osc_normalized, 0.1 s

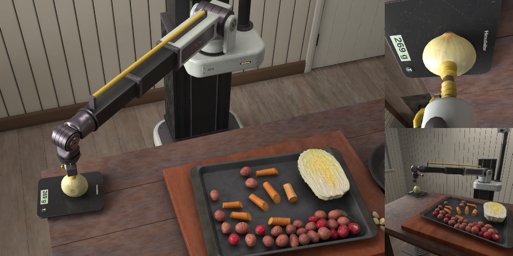R 620 -661 102, -6 -4 -100, 0 100 -4, 0. Camera 1825 -601 1482, -68 19 -71, 28 96 0

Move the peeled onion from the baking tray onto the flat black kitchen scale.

[0.000, 0.000, 0.000, 0.000, 0.000, 0.000, 1.00]
